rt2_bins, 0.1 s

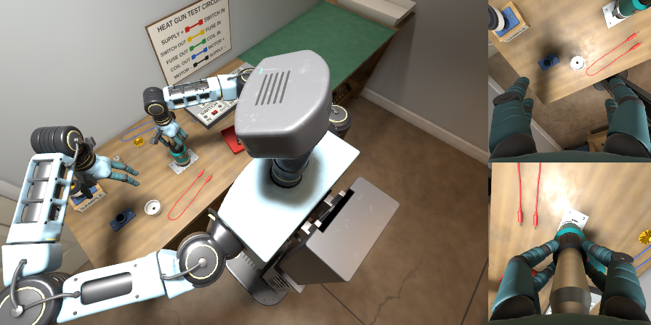R 518 48 155, 0 0 -100, 91 41 0, 28, tips 20 -21 130, 19 23 131, -19 24 130, -19 -23 131. L 443 296 272, 0 0 -100, -47 -88 0, 112, tips 18 66 131, 19 -66 131, -19 -67 131, -19 66 131. Base. Camera -34 214 887, 35 -35 -87, -72 -70 -1

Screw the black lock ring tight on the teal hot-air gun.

0 128 128 128 128 128 86 224 128 128 128 128 128 128 128 128 128 128 128 128 128 128 128 128 128 128 1 128 128 128 128 128 128 128 128 128 128 128 128 128 128 128
